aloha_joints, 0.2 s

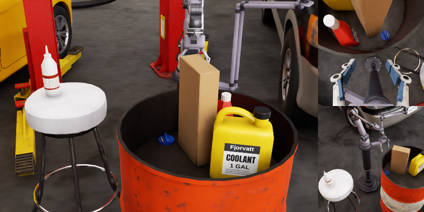R joints -34 -27 100 -1 74 8, 258 170 1042, 24 14 -96, 44 -90 -2, 82. Camera 1566 909 1672, -73 -51 -46, -57 82 0
[-0.595, -0.468, 1.742, -0.017, 1.287, 0.143, 0.77]

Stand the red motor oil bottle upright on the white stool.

[-0.715, -0.308, 1.796, -0.008, 1.313, 0.109, 0.77]
